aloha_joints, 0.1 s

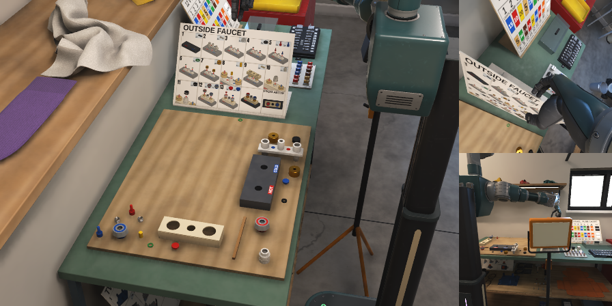R joints 75 62 -60 55 66 -98 81, 561 -534 314, 2 48 -88, -4 -87 -48, 45, tips 15 17 124, 24 77 125, 7 77 125, -9 39 63, -21 39 58. Torso joints 904. Base. Camera 180 1324 1152, 17 -78 -60, -98 -21 0
[1.317, 1.075, -1.045, 0.955, 1.151, -1.717, 1.415, 0.47, 0.015, 0.017, 0.124, 0.024, 0.077, 0.125, 0.007, 0.077, 0.125, -0.009, 0.039, 0.063, -0.021, 0.039, 0.058, 0.904, 0.000, 0.000, 0.000]

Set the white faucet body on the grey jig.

[1.326, 1.072, -1.043, 0.960, 1.149, -1.733, 1.419, 0.48, 0.015, 0.016, 0.124, 0.024, 0.077, 0.125, 0.007, 0.077, 0.125, -0.009, 0.039, 0.064, -0.021, 0.039, 0.058, 0.904, 0.000, 0.000, 0.000]
